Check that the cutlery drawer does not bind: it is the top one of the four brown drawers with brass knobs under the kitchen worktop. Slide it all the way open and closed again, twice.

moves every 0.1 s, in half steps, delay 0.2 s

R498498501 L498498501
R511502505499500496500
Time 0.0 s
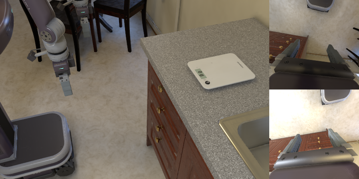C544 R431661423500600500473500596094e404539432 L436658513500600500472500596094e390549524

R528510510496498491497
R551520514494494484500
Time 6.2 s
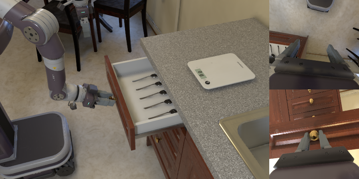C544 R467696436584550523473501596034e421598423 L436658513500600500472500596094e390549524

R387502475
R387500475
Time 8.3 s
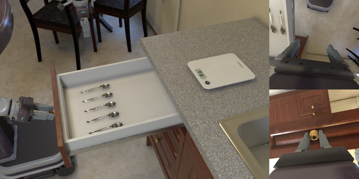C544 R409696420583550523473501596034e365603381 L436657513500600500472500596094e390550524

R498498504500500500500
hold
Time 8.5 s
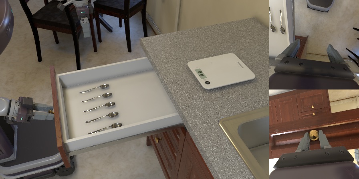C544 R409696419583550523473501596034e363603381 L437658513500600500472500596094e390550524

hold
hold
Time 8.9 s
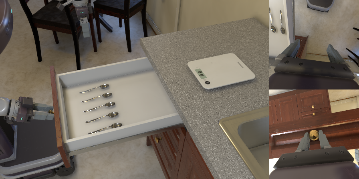C544 R409696419584550523473501596034e364603381 L436657513500600500472500596094e390550524

R507498507
R525498512
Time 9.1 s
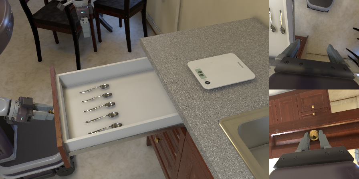C544 R409696419584550523473501596034e363603381 L436658513500600500472500596094e390550524

R554498519503500501500
R584500525
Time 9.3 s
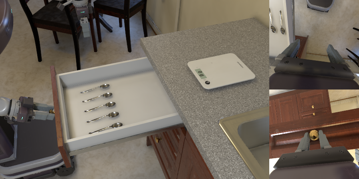C544 R410696420584550523473501596034e365603381 L436657513500600500472500596094e391550524

R605500531
R611500532500498500500
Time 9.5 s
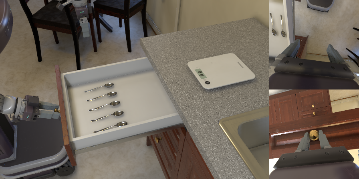C544 R417696422584550522474500597034e374603383 L436657513500600500472500596094e390550524

R609500530
R608500531
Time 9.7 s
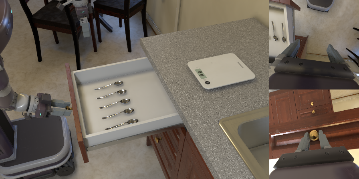C544 R429696425584550523474500597034e390603390 L436657513500600500472500596094e390550524

R608500531
R609500530
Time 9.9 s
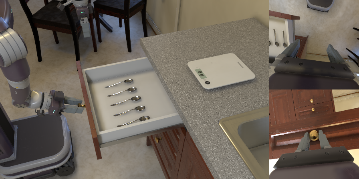C544 R441696428583550523474499596034e403601400 L436657513500600500472500596094e391550524

R609500530
R609500530
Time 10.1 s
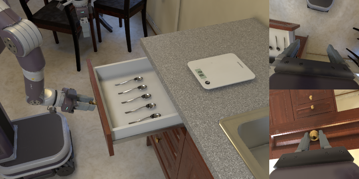C544 R452696432583550523474499596034e412600410 L436657513500600500472500596094e390550524

R608500531
R607500530
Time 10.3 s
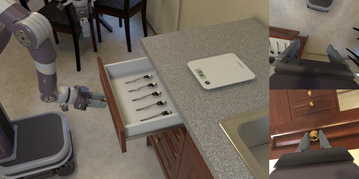C544 R464696435583550523473499596034e418599418 L436657513500600500472500596094e390550524

R607500530
R607500530
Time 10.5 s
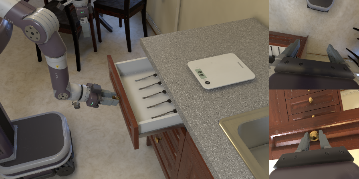C544 R476696439583550524473499596034e422599425 L436657513500600500472500596094e390550524

R607500530
R605498528
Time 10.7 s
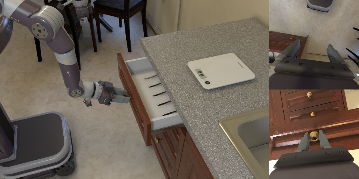C544 R488696442583550524473499596034e425600430 L436657513500600500472500596094e390550524

R600498527
R592496525
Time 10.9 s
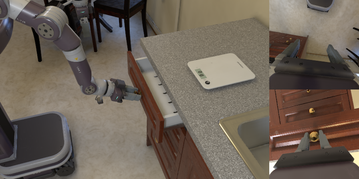C544 R500697445583550524473499596034e427602434 L436657513500600500472500596094e390550524

R577496521
R560496518
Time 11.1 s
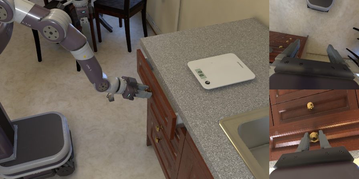C544 R511697449583550524473499596034e429606438 L436657513500600500472500596094e390550524

R542496513
R527496508499502498500
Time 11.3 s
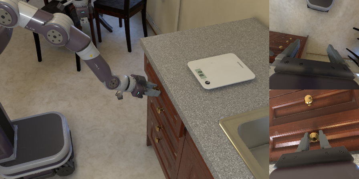C544 R520697451583550524473499596034e430611440 L436657513500600500472500596094e390549524

R508494504
R501494502
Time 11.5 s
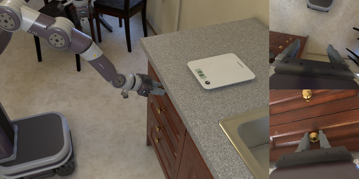C544 R525697452583550524473499596034e430616442 L437658513500600500472500596094e390549524

hold
hold
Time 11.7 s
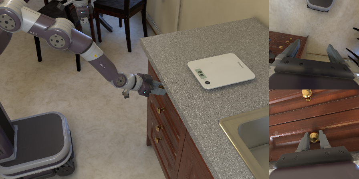C544 R525697452583550523473499596034e429617442 L436657513500600500472500596094e390549524

R481494496
R457494490
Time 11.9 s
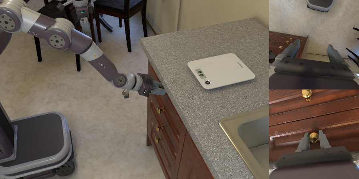C544 R525697452583550523473499596034e429617442 L436657513500600500472500596094e390549524

R420494481
R386494473
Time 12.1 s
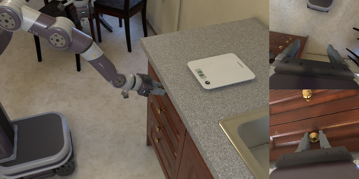C544 R524697452584550523473500596034e429616442 L437658513500600500472500596094e390549524

R373496469
R389498471
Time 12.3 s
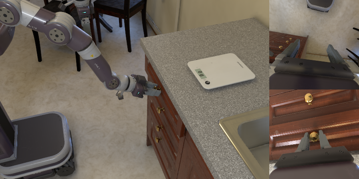C544 R515697450584549523473500596034e430610440 L437658513499600500472500596094e390549524

R398498474
R396500474
